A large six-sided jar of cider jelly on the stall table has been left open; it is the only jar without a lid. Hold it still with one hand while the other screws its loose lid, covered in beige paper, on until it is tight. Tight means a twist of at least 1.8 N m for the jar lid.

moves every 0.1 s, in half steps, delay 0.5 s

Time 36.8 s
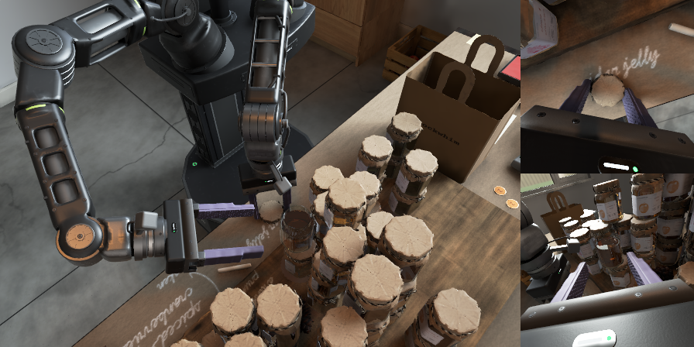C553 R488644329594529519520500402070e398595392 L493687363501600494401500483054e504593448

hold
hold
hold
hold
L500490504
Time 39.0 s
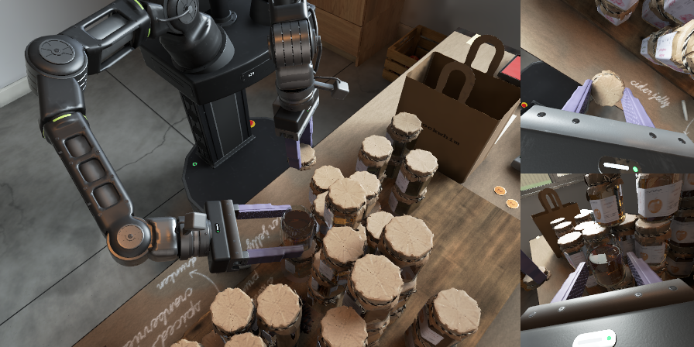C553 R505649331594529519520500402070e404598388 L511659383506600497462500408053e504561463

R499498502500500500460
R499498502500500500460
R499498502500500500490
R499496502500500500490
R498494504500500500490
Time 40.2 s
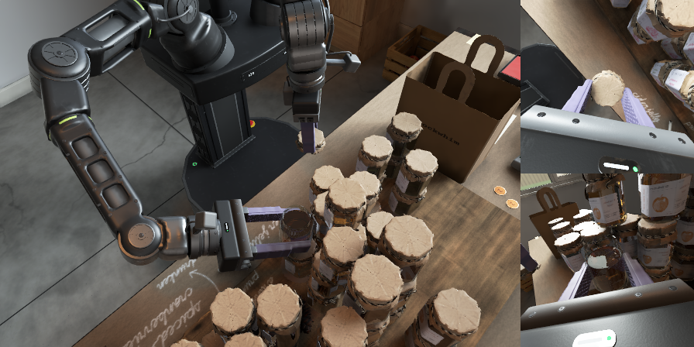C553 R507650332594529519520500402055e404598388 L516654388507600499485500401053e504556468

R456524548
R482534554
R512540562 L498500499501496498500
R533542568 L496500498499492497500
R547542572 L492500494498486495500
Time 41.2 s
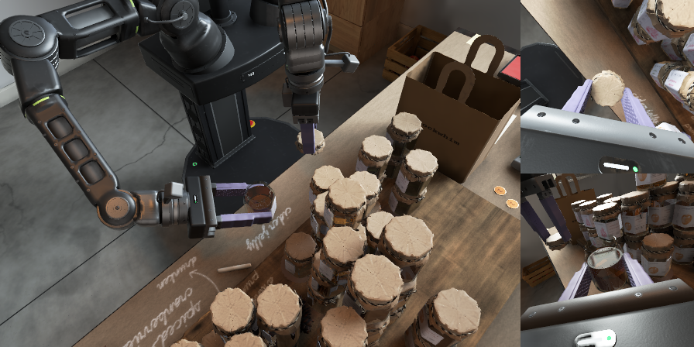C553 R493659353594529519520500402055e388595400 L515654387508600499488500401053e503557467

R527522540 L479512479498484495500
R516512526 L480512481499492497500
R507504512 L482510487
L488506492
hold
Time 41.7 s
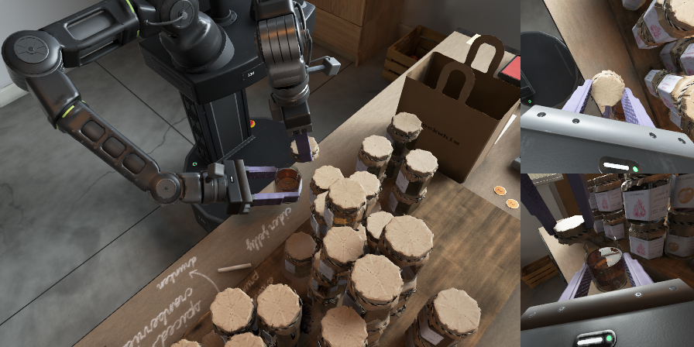C553 R507672372594529519520500402055e387603400 L511656382516599503511501401053e496565462

L499498502
hold
hold
L501504503
L501512503
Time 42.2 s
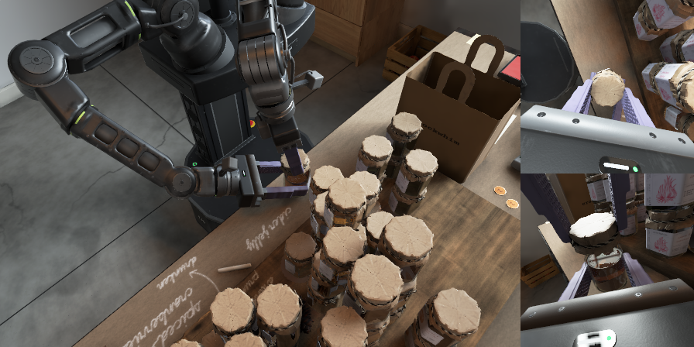C553 R511676378594529519520500402055e387606399 L506659377518598504519500402053e494573457

L501516503501498498500
L501514503
L505508503500500500500
L509502504
L509500504
L506500505499500502500
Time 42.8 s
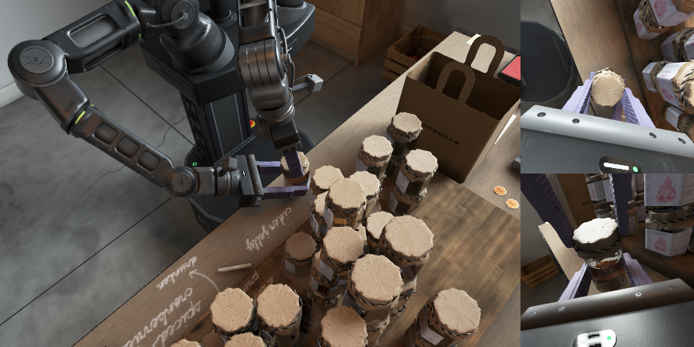C553 R511676378594529519520500402055e387606399 L506661377519598504520501402053e494574457

L504500504499500506500
L503502504497500510500
L501506503496500512500
L498506504496500512500
L496506503498500508500
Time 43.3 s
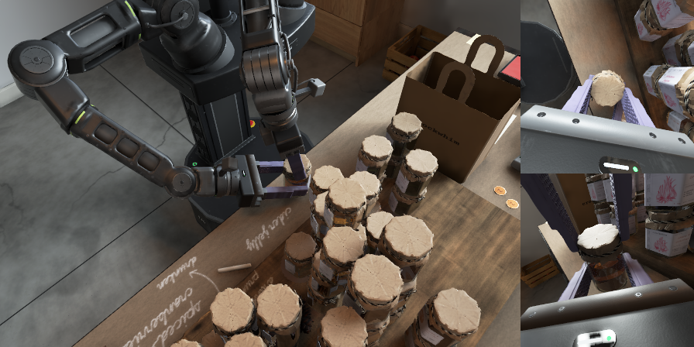C553 R511676378594529519520500402055e387606399 L508663377518598504520501402053e494575456

L497502501500500504500
L499500502501500503500
L498500504
R500496504
hold
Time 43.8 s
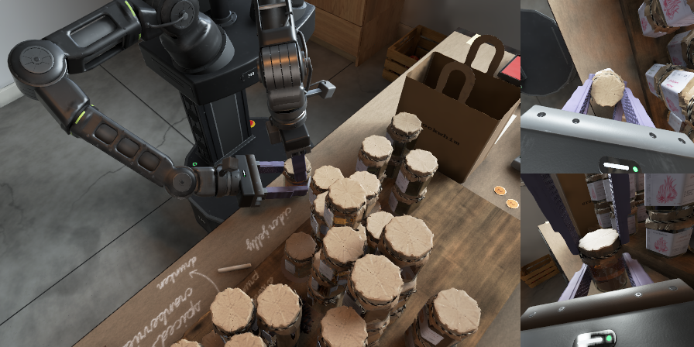C553 R511676378594529519520501402055e387607399 L508665377508600502520500402053e498571457

L499500502499504502500
L501498503499522502500
L501498503499542502500
L501498503501564503500
L501500503501580503500
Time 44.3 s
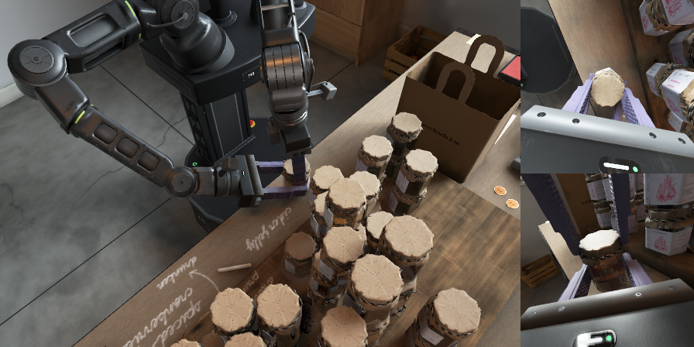C553 R511676378594529519520501402055e388606399 L507665377507600502520501402053e499572457

L501500503499586502500
L501500503500588500500
L501500503502586501500
R501496503498500499500 L501500503502582501500e522494500
L499500502502574501500
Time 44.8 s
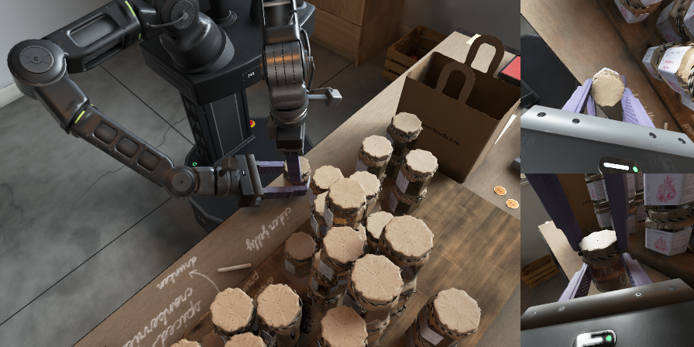C553 R511676378594529519520501402055e387606399 L508665377507600499473501404053e502568458

L498500504502566501500
L499500502502556501500
L499500502502548501500
L500500504500542500500
L497498505500536500500
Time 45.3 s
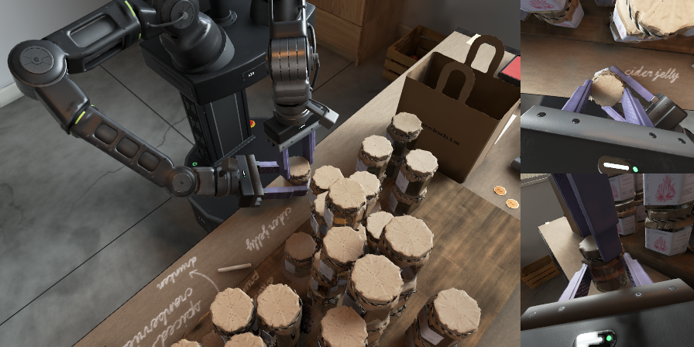C553 R511676378594529519520501402055e387606399 L508665377504600495416500446053e507565460

L498498504503534499500
L498500504503532499500
L498500504503530499500
L497498505502528501500
L498500504500526500500
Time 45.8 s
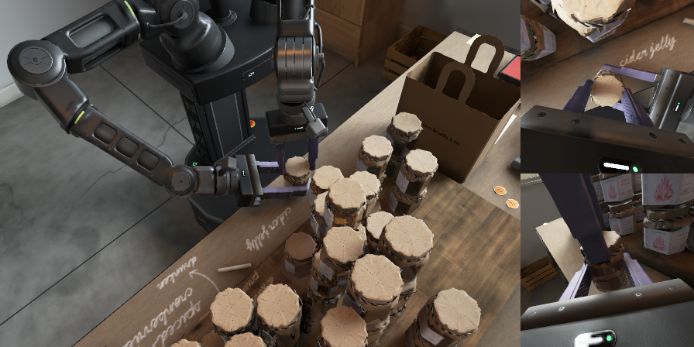C553 R511676378594529516517501401054e386607400 L508665377501600493400500490053e513564460

L498498504500526500500
L498498504500526500500
L498498504500528500500
L498500504500528500500
L498498504500528500500
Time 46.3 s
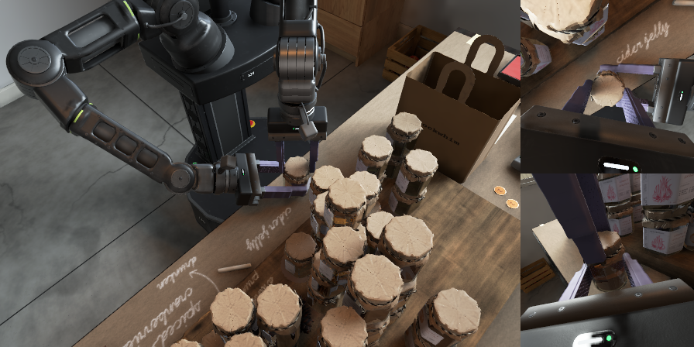C553 R511676377595529514514500401054e385608401 L508665377499600494400500508053e515565460

L498498504500526500500
L499498502500522500500
L497498501500520500500
L497498501500520500500
hold
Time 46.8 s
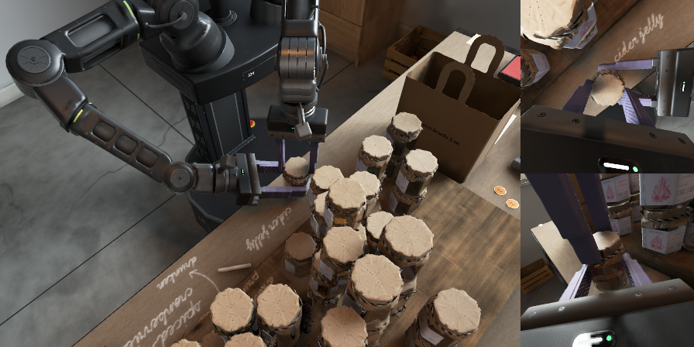C553 R511676377595529513514501401054e385608401 L508665377499600494402500521054e516565460

L498498499499514502500
hold
hold
L496498500498512499510
L496498500497512501506
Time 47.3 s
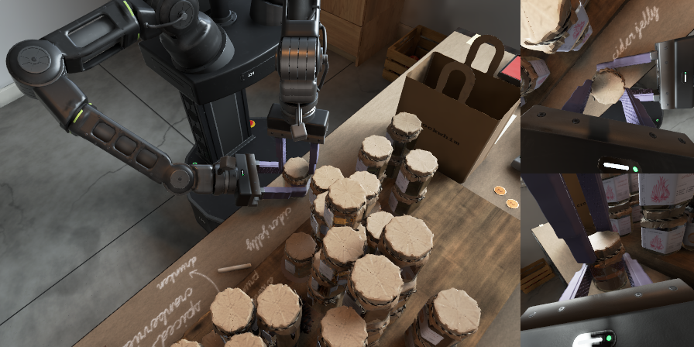C553 R511676377595529514514501401054e385608401 L508665378499600495404500528054e517565459

hold
hold
hold
hold
L501498503500498500500
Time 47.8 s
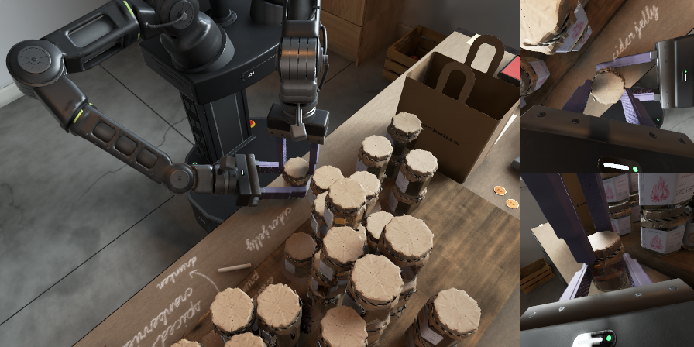C553 R511676377595528514515501401054e385608401 L508665378499600495404500530056e517565459

L503498504500484500500
L503498504500468500500
L503496504500462500500
L502496505501464498500
L503498504501478498500
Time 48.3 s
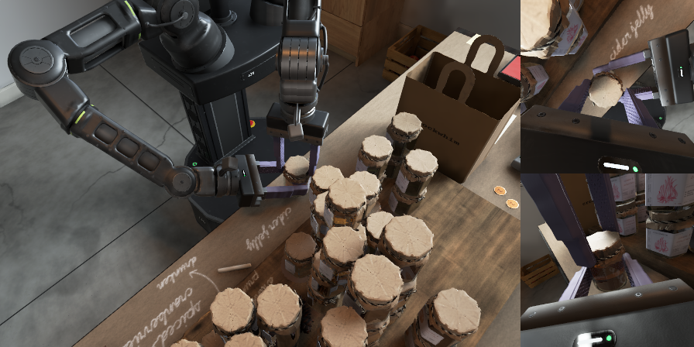C553 R511676378594529519520500402054e387606399 L507665377498600494406500533060e518565459

hold
L501498503
L501498503497500501460
L501498503497500501460
L500498504500500500460
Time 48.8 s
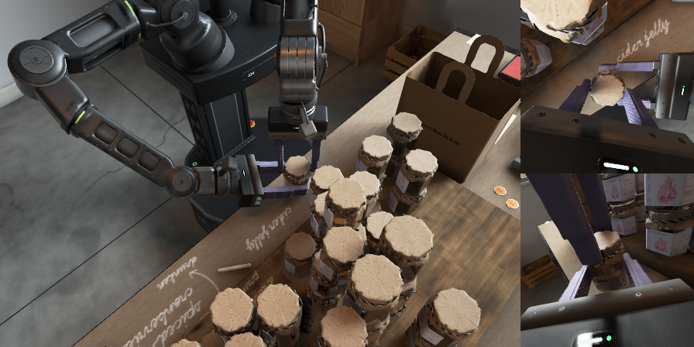C553 R511676378594529519520500402054e387606399 L508665378500600495400500506060e515564460

hold
L499498502
L501498503500500500490
L501498503500502500490
L501498503500506500490
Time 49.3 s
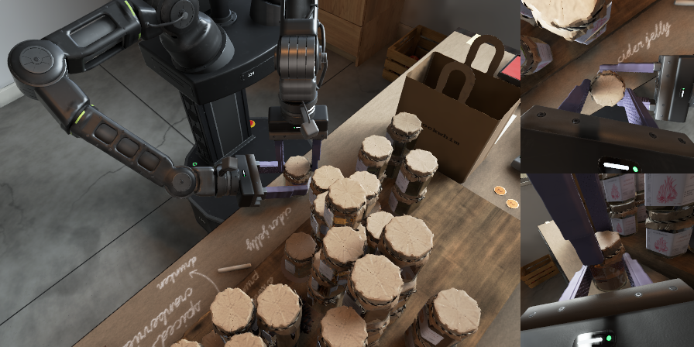C553 R511676378594529519520500402054e387606399 L508665378500600494400500505060e515564460

L501500503500508500500
L499500502500512500500
L498500504500514500500
L500500504500518500500
L500498504500520500500
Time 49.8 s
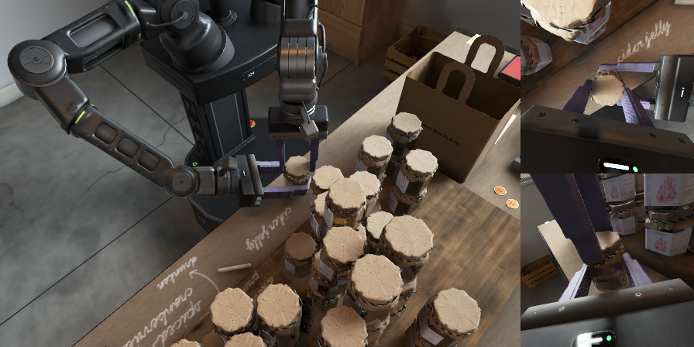C553 R511676378594529518519500402054e387607399 L508665378499600494400500506053e515564460

L500498504501522498500
L500500504501524498500
L500500504500524500500
L500498504500524500500
L501498503500524500500
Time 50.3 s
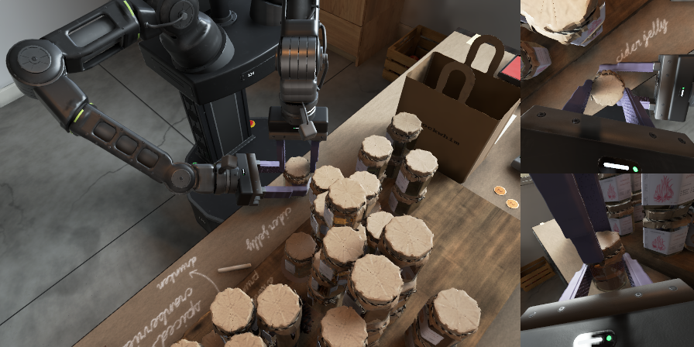C553 R511676377595530514514500401054e386607401 L508665377499600494401499511053e516564460

L499498502500524500500
L499498502500526500500
L499498502498526499500
L499498502498524499500
L500498500498522499500
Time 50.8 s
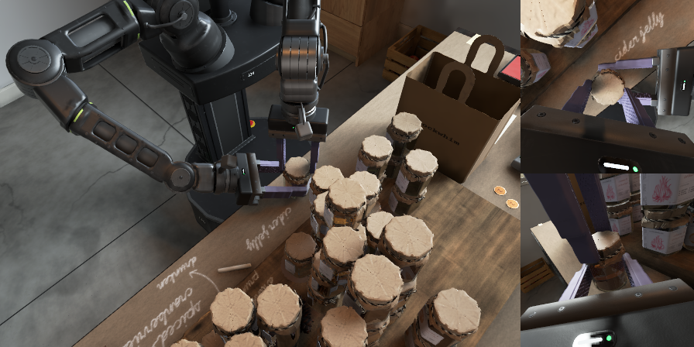C553 R511676377595529513514500401054e385607401 L508665378498600494402500520054e517565460

hold
L498498499
hold
hold
L498498499499512502526
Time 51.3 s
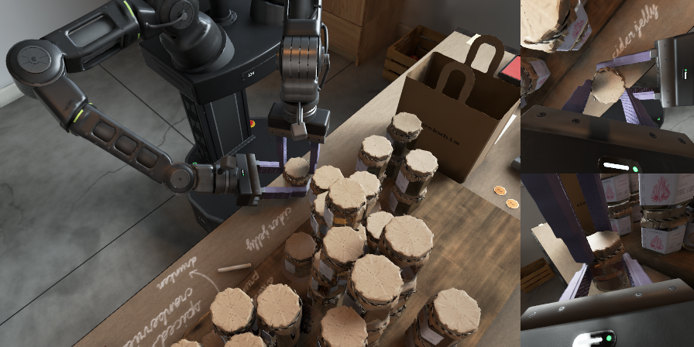C553 R511676377595529514514501401054e385607401 L508665378498600495405500531054e518565460

hold
hold
hold
hold
hold
hold
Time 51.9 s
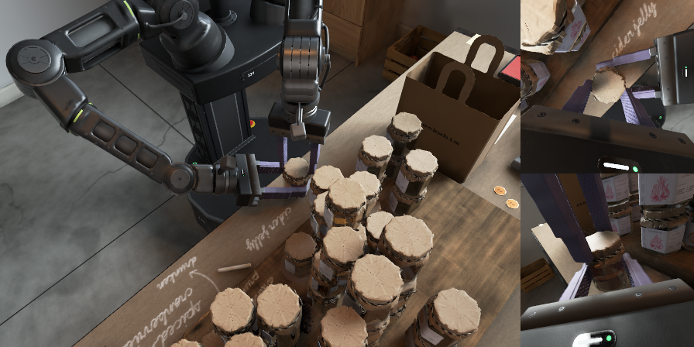C553 R511676377595529514514501401054e386607401 L508665378498600495405499533054e518565460

hold
L499494502
L499488502
R496494498 L504478506498500499500
R491488491 L509466513496500500500
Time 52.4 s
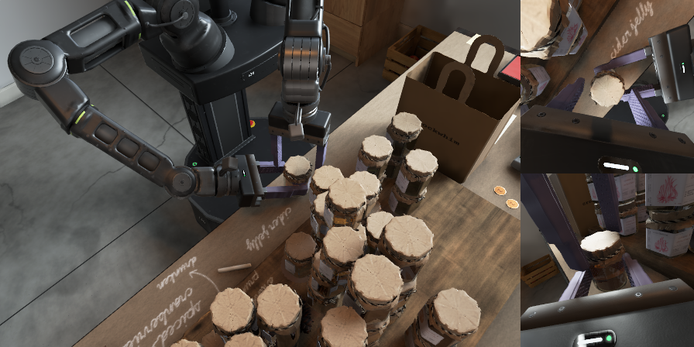C553 R511676378594529519520500402054e387606399 L508665378497600495407500537080e519565459

R480480477 L520458523491500500500
R469470460 L534456535485498499500
R458460446 L548460548479498501500
R451452436 L557466560475500501500
R447450431 L561474566470500501500
R447448431 L560480568469500500500
